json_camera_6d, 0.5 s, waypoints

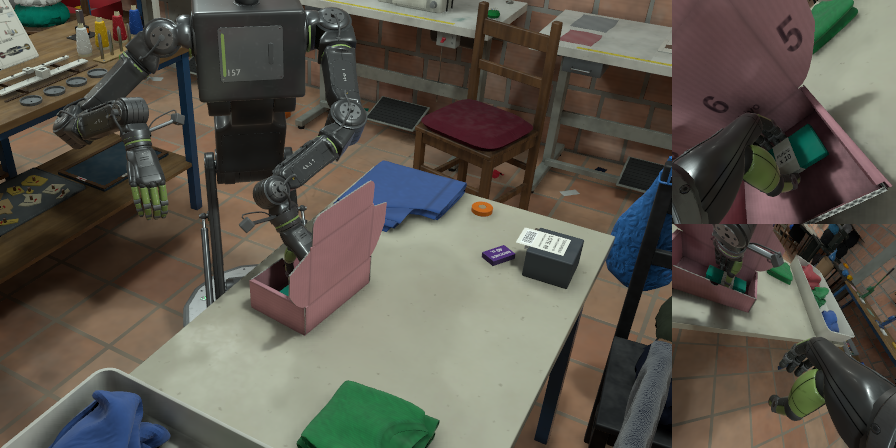R -411 -40 1693, -3 84 54, 42 50 -75, 45, tips 15 17 124, 21 77 125, 4 77 125, -13 77 122, -28 79 110. L -72 137 1653, -2 84 54, -79 -34 50, 49, tips 15 -15 124, 20 -78 125, 4 -79 125, -12 -78 122, -27 -90 109. Base. Camera 1059, 2 -84 -54
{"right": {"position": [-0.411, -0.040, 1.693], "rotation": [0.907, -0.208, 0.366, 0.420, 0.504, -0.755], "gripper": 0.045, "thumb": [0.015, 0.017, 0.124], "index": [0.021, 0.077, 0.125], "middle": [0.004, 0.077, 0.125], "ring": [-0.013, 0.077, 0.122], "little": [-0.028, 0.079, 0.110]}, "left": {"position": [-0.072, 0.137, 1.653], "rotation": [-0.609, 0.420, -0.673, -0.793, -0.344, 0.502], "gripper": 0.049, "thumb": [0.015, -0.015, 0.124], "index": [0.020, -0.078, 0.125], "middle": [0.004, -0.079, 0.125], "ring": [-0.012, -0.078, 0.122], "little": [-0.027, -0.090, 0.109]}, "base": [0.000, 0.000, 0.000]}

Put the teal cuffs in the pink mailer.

{"right": {"position": [-0.412, -0.039, 1.693], "rotation": [0.907, -0.207, 0.366, 0.420, 0.504, -0.755], "gripper": 0.045, "thumb": [0.015, 0.017, 0.124], "index": [0.021, 0.076, 0.125], "middle": [0.004, 0.077, 0.125], "ring": [-0.013, 0.077, 0.122], "little": [-0.028, 0.079, 0.110]}, "left": {"position": [-0.072, 0.161, 1.667], "rotation": [-0.610, 0.417, -0.674, -0.792, -0.343, 0.505], "gripper": 0.049, "thumb": [0.016, -0.013, 0.124], "index": [0.020, -0.079, 0.125], "middle": [0.004, -0.080, 0.125], "ring": [-0.012, -0.079, 0.122], "little": [-0.027, -0.090, 0.109]}, "base": [0.001, 0.000, 0.000]}
